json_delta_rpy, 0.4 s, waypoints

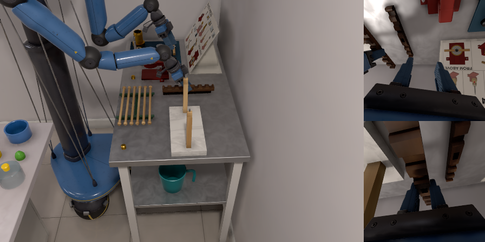R 576 202 101, 46 27 -85, -51 86 0, 26. L 406 351 216, 44 11 -89, -24 97 0, 48. Base. Camera 1102 -927 989, -33 67 -67, 89 45 1

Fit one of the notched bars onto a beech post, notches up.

{"right": {"position": {"x": 19.1, "y": -33.8, "z": 144.7}, "grip": 0.00}, "left": {"position": {"x": 0.0, "y": 0.1, "z": -0.1}}, "base": {"forward": 0.1, "left": 0.1, "turn_left": 0.0}}
